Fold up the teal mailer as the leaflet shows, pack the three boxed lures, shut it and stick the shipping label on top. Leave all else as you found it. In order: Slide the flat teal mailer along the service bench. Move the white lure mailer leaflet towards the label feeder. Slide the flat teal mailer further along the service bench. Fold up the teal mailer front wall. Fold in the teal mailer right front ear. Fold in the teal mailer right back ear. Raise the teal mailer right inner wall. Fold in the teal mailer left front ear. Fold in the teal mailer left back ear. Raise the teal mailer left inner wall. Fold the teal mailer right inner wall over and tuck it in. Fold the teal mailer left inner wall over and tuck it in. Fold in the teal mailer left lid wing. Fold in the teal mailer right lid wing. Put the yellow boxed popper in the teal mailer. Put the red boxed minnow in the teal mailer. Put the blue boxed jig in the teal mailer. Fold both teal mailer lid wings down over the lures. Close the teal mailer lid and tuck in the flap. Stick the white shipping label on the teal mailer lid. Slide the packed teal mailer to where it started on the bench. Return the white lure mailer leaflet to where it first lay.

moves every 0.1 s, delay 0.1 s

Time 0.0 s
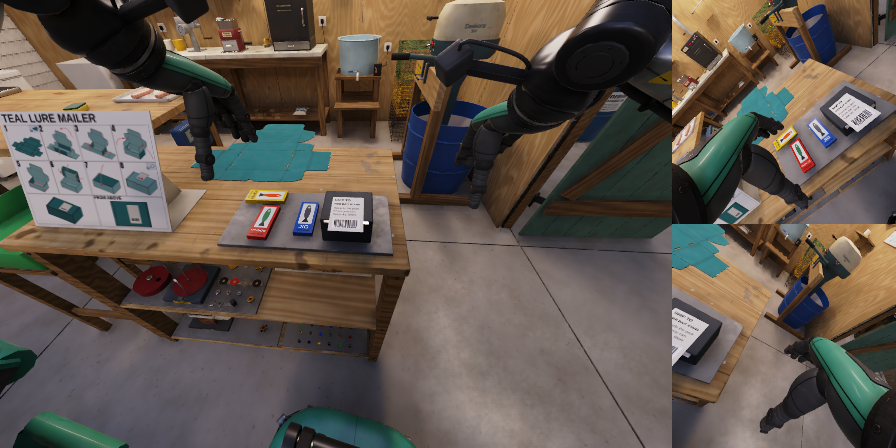C545 R549554331500600500523500597096t515488623i521606624m504606625r487607622l472604602e607541262 L454540333499600500478500403096t515512623i521394624m504394625r488393622l472396602e382535281 E514537

hold
E510499
E535498
E563496
E581495
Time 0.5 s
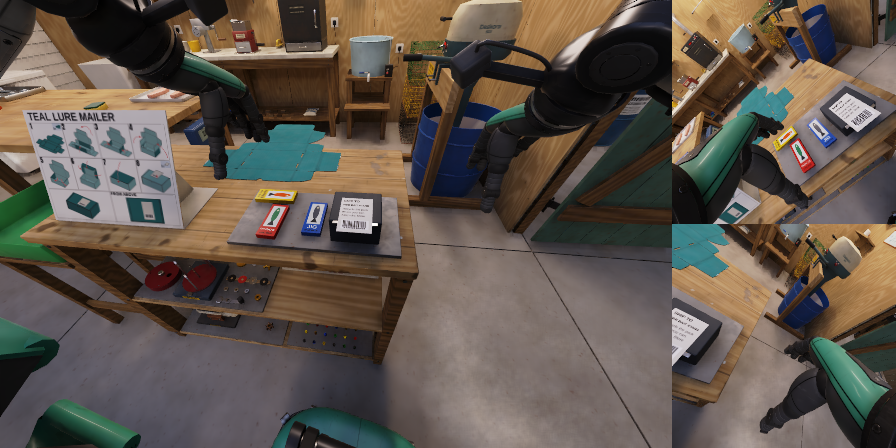C544 R556554327500600500530500595096t515488623i521606624m504606625r487607622l472604602e609541254 L462540336499600500471500404096t515512623i521394624m504394625r488393622l472396602e385535289 E518537

E576495
E551496
hold
hold
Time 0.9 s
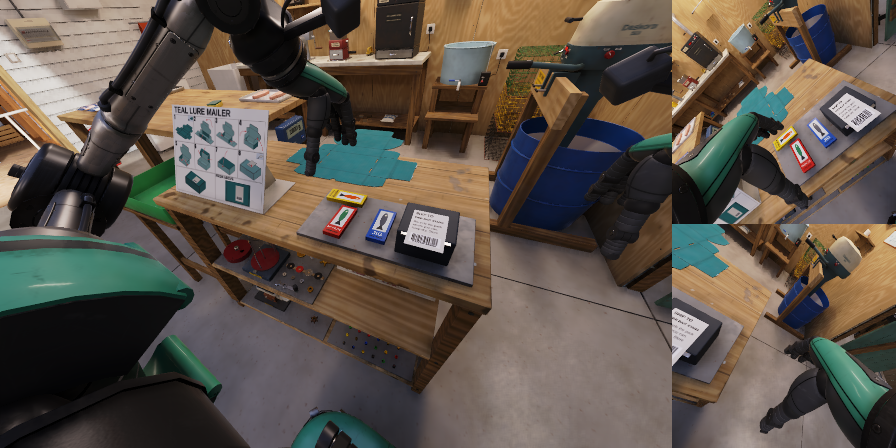C542 R581555306500600500556500583096t515488623i521606624m504606625r487607622l472604602e611542221 L493541341500600500445500417096t515512623i521394624m504394625r488393622l472396602e406536318 E534536

hold
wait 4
Lr500503501
Li501500500m501500500r500525500l501510505
Li502500500m502500500r501555484l504540505
